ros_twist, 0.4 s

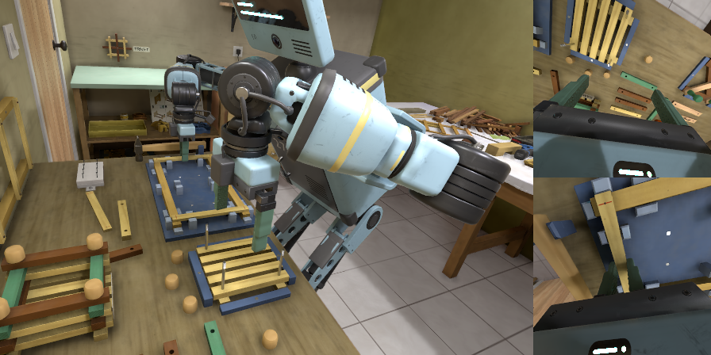R 354 -272 45, 0 0 -100, 17 99 0, 18. L 500 329 209, 0 0 -100, 0 100 0, 110. Base. Camera 728 686 505, -54 -71 -45, -82 56 11

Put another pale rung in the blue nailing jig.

right_twist: {linear: {x: 0.000, y: 0.002, z: 0.000}, angular: {x: 0.01, y: 0.00, z: 0.00}}
right_gripper: {position: 0.038}
left_twist: {linear: {x: 0.000, y: 0.000, z: 0.000}, angular: {x: 0.00, y: 0.00, z: 0.00}}
left_gripper: {position: 0.110}
cmd_vel: {linear: {x: 0.000, y: 0.000}, angular: {z: 0.000}}
